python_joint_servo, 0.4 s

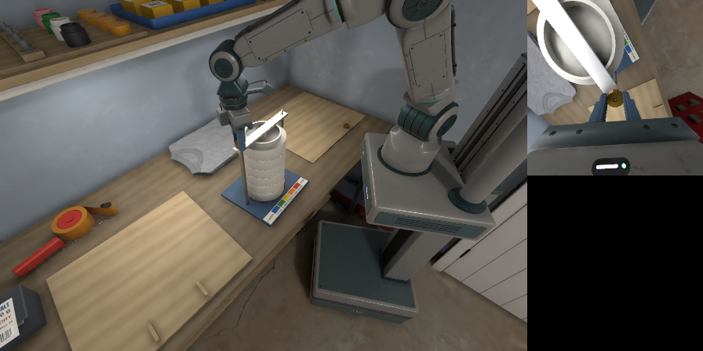R joints -43 31 -36 93 20 63 144, 561 156 303, -1 0 -100, -60 80 1, 27. Torso joints 595. Base. Camera 368 668 736, 17 -67 -73, -98 -21 -3
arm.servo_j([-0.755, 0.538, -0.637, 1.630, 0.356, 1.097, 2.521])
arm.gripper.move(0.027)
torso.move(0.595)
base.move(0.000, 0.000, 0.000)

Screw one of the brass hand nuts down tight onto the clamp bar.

arm.servo_j([-0.748, 0.536, -0.626, 1.631, 0.350, 1.094, 2.484])
arm.gripper.move(0.038)
